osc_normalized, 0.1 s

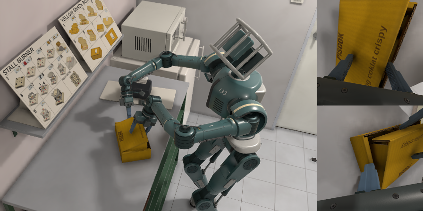R 548 -124 79, -4 58 -81, -7 81 59, 0. L 512 2 95, 36 2 -93, -93 -8 -36, 73. Base. Camera 666 1218 1308, -16 -75 -64, -99 16 5

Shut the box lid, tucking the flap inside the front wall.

[0.000, 0.000, 0.000, 0.000, 0.000, 0.000, 1.00, -0.004, -0.001, -0.005, 0.000, 0.072, 0.000, -0.38, 0.000, 0.000, 0.000]
